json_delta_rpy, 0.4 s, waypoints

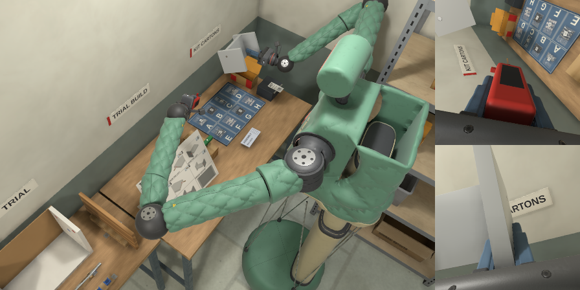R 614 -494 1245, 100 3 6, 4 -98 -18, 16. L 675 -6 1262, 15 -83 -54, -1 54 -84, 42. Base. Camera 39 1030 2596, 25 -53 -81, -88 -47 4

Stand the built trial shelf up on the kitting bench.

{"right": {"position": {"x": -79.2, "y": -51.2, "z": -36.3}, "rotation": {"roll": -1.1, "pitch": 13.7, "yaw": -1.8}, "grip": 0.00}, "left": {"position": {"x": 9.2, "y": -21.9, "z": -43.2}, "rotation": {"roll": 16.6, "pitch": 0.6, "yaw": -2.8}, "grip": 0.30}, "base": {"forward": 0.1, "left": 0.0, "turn_left": 0.0}}
